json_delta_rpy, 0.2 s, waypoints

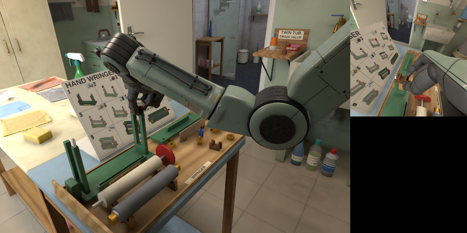R 526 -464 980, 26 -34 -91, -81 -58 -2, 8, tips 19 36 148, 21 73 150, 8 54 76, -13 51 68. Base. Camera 540 224 1282, -16 -88 -45, -98 20 -4

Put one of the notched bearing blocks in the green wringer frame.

{"arm": {"position": {"x": 0.0, "y": 0.0, "z": -6.0}, "grip": 0.00, "thumb": {"thumb_x": 2.0, "thumb_y": 15.4, "thumb_z": -4.6}, "index": {"index_x": 2.5, "index_y": -14.6, "index_z": -4.8}, "middle": {"middle_x": -0.1, "middle_y": -0.8, "middle_z": 0.6}, "ring": {"ring_x": 0.0, "ring_y": -0.4, "ring_z": 0.2}}}
